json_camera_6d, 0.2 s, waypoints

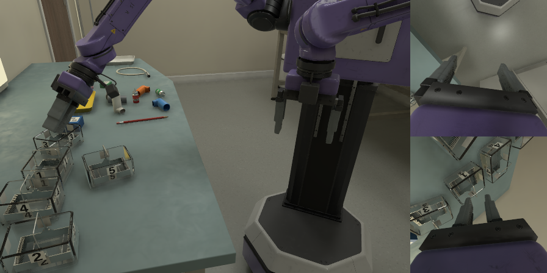R -351 -24 687, -42 90 -13, 9 -10 -99, 30. L 207 -12 622, 0 88 48, 91 19 -36, 94. Camera 431, 0 -88 -47
{"right": {"position": [-0.351, -0.024, 0.687], "rotation": [0.901, 0.431, 0.042, 0.093, -0.099, -0.991], "gripper": 0.030}, "left": {"position": [0.207, -0.012, 0.622], "rotation": [0.409, -0.434, 0.803, 0.912, 0.194, -0.360], "gripper": 0.094}}

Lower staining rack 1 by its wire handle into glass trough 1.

{"right": {"position": [-0.321, -0.073, 0.678], "rotation": [0.903, 0.428, 0.042, 0.093, -0.097, -0.991], "gripper": 0.030}, "left": {"position": [0.208, -0.012, 0.622], "rotation": [0.409, -0.433, 0.803, 0.912, 0.195, -0.360], "gripper": 0.094}}
